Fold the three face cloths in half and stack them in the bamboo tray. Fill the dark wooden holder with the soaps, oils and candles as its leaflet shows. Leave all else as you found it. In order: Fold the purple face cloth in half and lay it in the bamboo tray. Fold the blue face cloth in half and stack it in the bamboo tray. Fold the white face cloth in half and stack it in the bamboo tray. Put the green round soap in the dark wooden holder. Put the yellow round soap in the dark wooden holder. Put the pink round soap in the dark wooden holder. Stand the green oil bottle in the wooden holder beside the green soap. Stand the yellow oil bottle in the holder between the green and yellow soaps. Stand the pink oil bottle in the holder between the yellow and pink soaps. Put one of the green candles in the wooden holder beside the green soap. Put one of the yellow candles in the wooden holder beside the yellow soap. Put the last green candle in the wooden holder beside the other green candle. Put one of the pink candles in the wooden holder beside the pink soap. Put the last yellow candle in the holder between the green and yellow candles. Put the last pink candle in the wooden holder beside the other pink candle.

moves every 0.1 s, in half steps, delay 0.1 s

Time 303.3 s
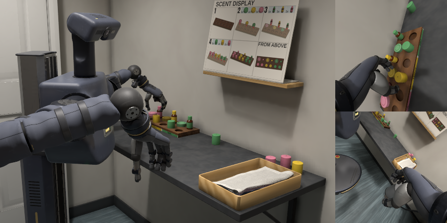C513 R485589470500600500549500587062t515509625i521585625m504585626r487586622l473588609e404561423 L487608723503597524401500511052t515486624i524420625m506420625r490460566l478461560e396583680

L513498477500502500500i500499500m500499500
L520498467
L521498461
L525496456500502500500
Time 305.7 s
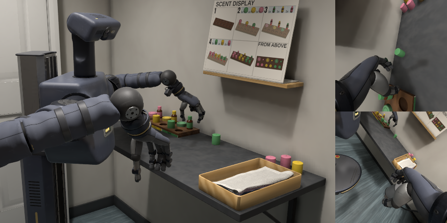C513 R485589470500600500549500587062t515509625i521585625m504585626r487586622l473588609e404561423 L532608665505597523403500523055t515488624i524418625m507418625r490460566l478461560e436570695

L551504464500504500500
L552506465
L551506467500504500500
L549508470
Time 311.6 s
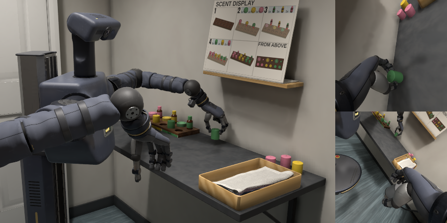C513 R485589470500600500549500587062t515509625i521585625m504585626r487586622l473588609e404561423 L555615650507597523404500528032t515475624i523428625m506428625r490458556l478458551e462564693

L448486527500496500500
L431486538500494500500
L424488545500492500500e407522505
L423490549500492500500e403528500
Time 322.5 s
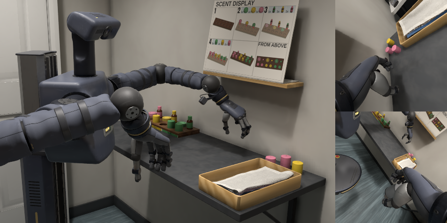C513 R485589470500600500549500587062t515509625i521585625m504585626r487586622l473588609e404561423 L572607608514597519421499561055t515488624i524418625m507418625r490460566l479461560e497556674

L541500453500510500500e540496462
L539502456501510498500
L537502460499508497500
L536504461498506499500
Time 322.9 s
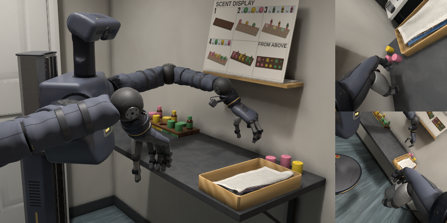C513 R485589470500600500549500587062t515509625i521585625m504585626r487586622l473588609e404561423 L581607597516597518425500567055t515488624i524418625m507418625r490460566l479461560e505555665

L534504465500504500500
L535502463500504500500
L535504463500506500500
L534506465
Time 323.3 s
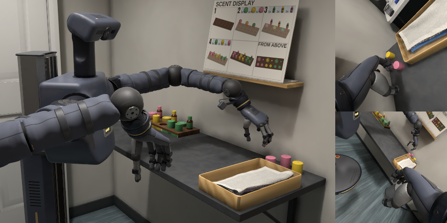C513 R485589470500600500549500587062t515509625i521585625m504585626r487586622l473588609e404561423 L589608589516597518428499569055t515488624i524418625m507418625r490460566l479461560e512556656

L531506468499504497500
L528508473499504497500
L522508479
L516508484500502500500
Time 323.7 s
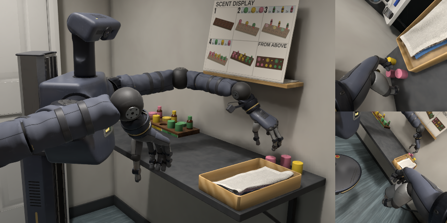C513 R485589470500600500549500587062t515509625i521585625m504585626r487586622l473588609e404561423 L595610582517597517430500571055t515488624i524418625m507418625r490460566l479461560e516558649

L511510491
L507512497
L503516499
L502520501
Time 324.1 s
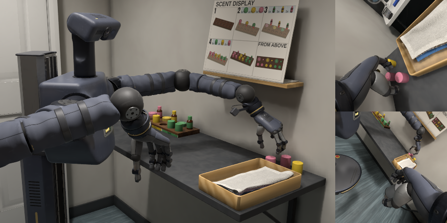C513 R485589470500600500549500587062t515509625i521585625m504585626r487586622l473588609e404561423 L597612580517597517431500572055t515488624i524418625m507418625r490460566l479461560e517559647

L502522501e501504498
L502524501
L501526503
L501528503
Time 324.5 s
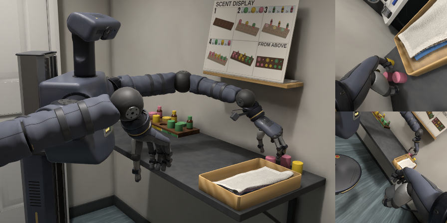C513 R485589470500600500549500587062t515509625i521585625m504585626r487586622l473588609e404561423 L598616581517597517431500572055t515488624i524418625m507418625r490460566l479461560e518561647

L502522501
L502516501
L499512502
L499508502
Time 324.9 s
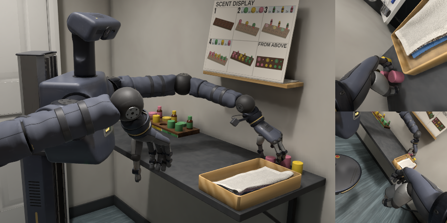C513 R485589470500600500549500587062t515509625i521585625m504585626r487586622l473588609e404561423 L598622581517597517431500572055t515488624i524418625m507418625r490460566l479461560e518563647

L500502500
hold
hold
Lt500496500i500504500m500504500
Li500502500m500501500
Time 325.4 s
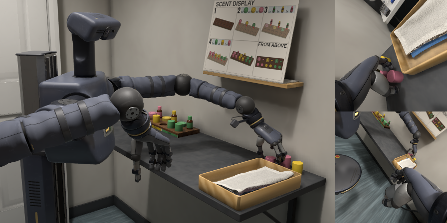C513 R485589470500600500549500587062t515509625i521585625m504585626r487586622l473588609e404561423 L598622581517597517431500572054t515488624i524418625m507419625r490460566l479461560e518564647

Lt501491499i500504500m499504500r500500498l500500498
Lt500498500i500501500m500501500r500499500l500501500
Lt500495500i500504500m500504500r500500499l500500499
Lt499499500i500505500m500505500r500500501l500500501
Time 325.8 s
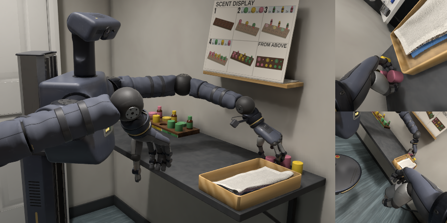C513 R485589470500600500549500587062t515509625i521585625m504585626r487586622l473588609e404561423 L598622581517597517431500572045t515482624i524422625m506422625r490460565l479461559e518564647

Lt500497500i500502500m500502500
Lt500499500i500502500m500502500
Lt500497500i500502500m500501500
Lt500498500i500503500m500503500
Lt500497500i500501500m500501500
Lt500492498i500504499m500504499r500500498l500500498
